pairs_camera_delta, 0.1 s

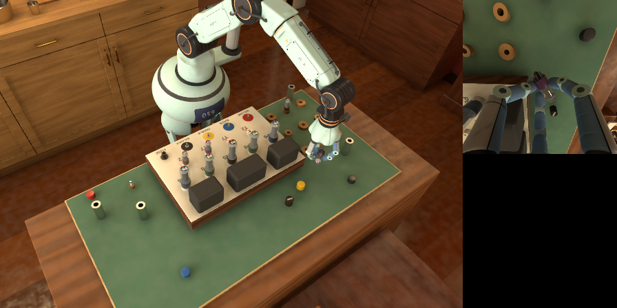R 277 0 1170, -3 64 77, 11 77 -63, 18, tips 0 -14 146, 21 12 148, -11 6 145. Base. Camera 999, 3 -64 -77

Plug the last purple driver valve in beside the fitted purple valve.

position x=+20 y=+21 z=+25 rotation rx=-0.2 ry=+3.8 rz=+4.6 grip=-15 thumb thumb_x=+0 thumb_y=+6 thumb_z=-3 index index_x=-14 index_y=-9 index_z=-6 middle middle_x=+7 middle_y=+2 middle_z=-2 | base forward=+0 left=+0 turn_left=+0.0
